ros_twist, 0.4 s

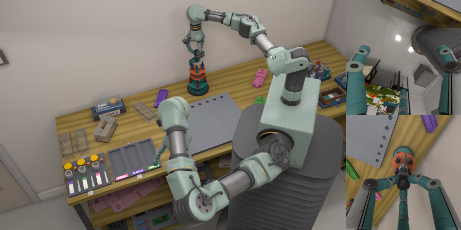R 558 -521 281, 0 0 -100, 62 -78 0, 21, tips 0 -18 145, 16 9 146, -16 10 146. L 338 302 464, 0 0 -100, 0 -100 0, 142, tips 0 82 147, 71 -41 147, -71 -41 147. Base. Camera 30 933 1429, 30 -61 -73, -93 -36 -8

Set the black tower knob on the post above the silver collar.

right_twist: {linear: {x: 0.002, y: 0.001, z: 0.000}, angular: {x: 0.00, y: 0.01, z: -2.05}}
right_gripper: {position: 0.006}
right_thumb: {thumb_x: 0.000, thumb_y: -0.007, thumb_z: 0.003}
right_index: {index_x: 0.006, index_y: 0.003, index_z: 0.003}
right_middle: {middle_x: -0.006, middle_y: 0.003, middle_z: 0.005}
left_twist: {linear: {x: 0.000, y: -0.001, z: 0.000}, angular: {x: 0.00, y: 0.00, z: 0.00}}
left_gripper: {position: 0.142}
left_thumb: {thumb_x: 0.000, thumb_y: 0.000, thumb_z: 0.000}
left_index: {index_x: 0.000, index_y: 0.000, index_z: 0.000}
left_middle: {middle_x: 0.000, middle_y: 0.000, middle_z: 0.000}
cmd_vel: {linear: {x: 0.000, y: 0.000}, angular: {z: 0.000}}
